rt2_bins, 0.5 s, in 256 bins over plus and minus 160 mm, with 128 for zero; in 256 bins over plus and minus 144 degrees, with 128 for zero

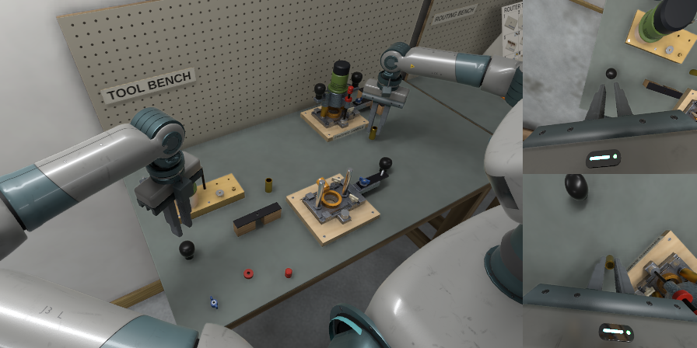R 651 -475 46, 0 0 -100, 86 51 0, 21. L 509 246 147, 0 1 -100, 45 -89 -1, 20. Base. Camera 38 309 761, 61 -34 -71, -49 -87 0

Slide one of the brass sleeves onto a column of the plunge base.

0 88 188 174 128 128 143 255 128 128 128 128 128 128 215 128 128 128
